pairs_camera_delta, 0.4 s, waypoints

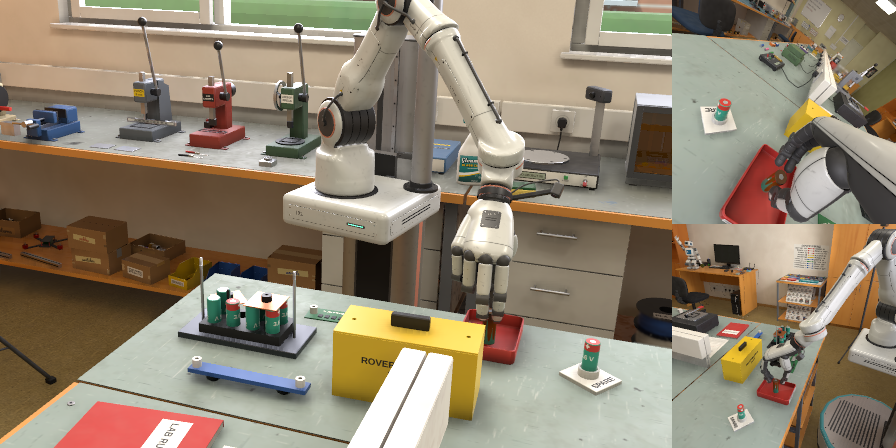R 293 154 1415, -1 94 33, -31 31 -90, 34, tips 21 39 176, 34 94 178, 9 94 178, -14 57 92, -31 57 81. Base. Camera 686, 2 -94 -33

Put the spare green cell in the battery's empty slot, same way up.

position x=+1 y=-20 z=-7 rotation rx=+0.5 ry=+0.7 rz=+0.2 grip=+1 thumb thumb_x=+0 thumb_y=+0 thumb_z=+0 index index_x=+0 index_y=-1 index_z=+0 middle middle_x=+0 middle_y=+1 middle_z=+0 ring ring_x=+0 ring_y=+0 ring_z=+2 little little_x=+0 little_y=-1 little_z=+3 | base forward=+0 left=-1 turn_left=+0.0
